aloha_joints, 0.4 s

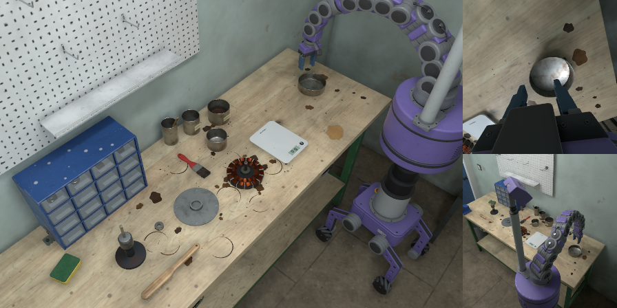R joints 4 19 -13 18 18 17 18, 615 105 1035, 2 1 -100, -21 -98 -1, 56. Torso joints 252. Base. Camera -449 1496 2323, 50 -43 -75, -65 -76 1
[0.065, 0.327, -0.219, 0.311, 0.314, 0.291, 0.321, 0.59, 0.252, 0.000, 0.000, 0.000]

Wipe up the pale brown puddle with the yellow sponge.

[0.013, 0.300, -0.243, 0.311, 0.375, 0.318, 0.663, 0.91, 0.252, 0.000, 0.000, 0.000]
